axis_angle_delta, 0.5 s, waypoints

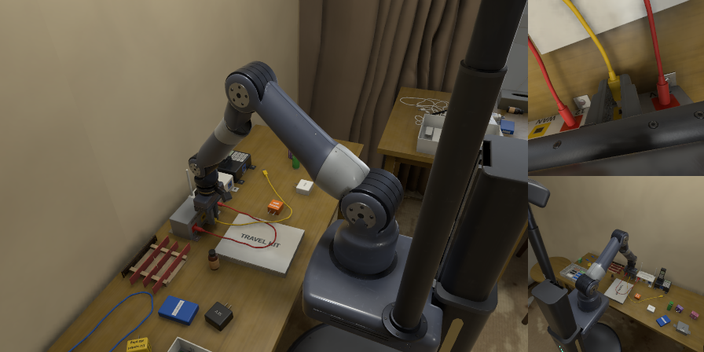R 553 -81 39, 0 0 -100, 0 100 0, 14. Base. Camera -10 667 894, 35 -72 -60, -91 -41 -4

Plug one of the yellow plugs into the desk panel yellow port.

position: 0.7 -0.1 0.1; rotation: -0.05 -1.00 0.01 1.4; gripper: 0.0
base: 0.0 0.0 0.0
